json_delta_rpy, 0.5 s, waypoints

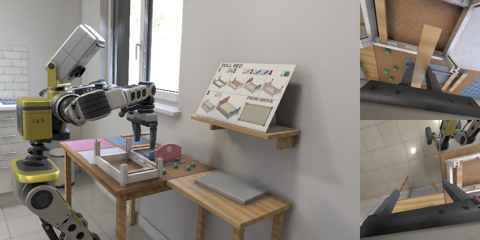R 261 -377 247, 0 0 -100, 0 100 0, 110. L 433 -5 183, 18 0 -98, 0 100 0, 29. Base. Camera -316 -1362 547, 60 78 -18, 80 -60 6

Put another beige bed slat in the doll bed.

{"right": {"position": {"x": 0.0, "y": -0.1, "z": -0.1}}, "left": {"position": {"x": -73.9, "y": -74.5, "z": -24.7}, "rotation": {"roll": -0.1, "pitch": 0.2, "yaw": -0.1}, "grip": 0.18}, "base": {"forward": 0.2, "left": 0.0, "turn_left": 0.0}}
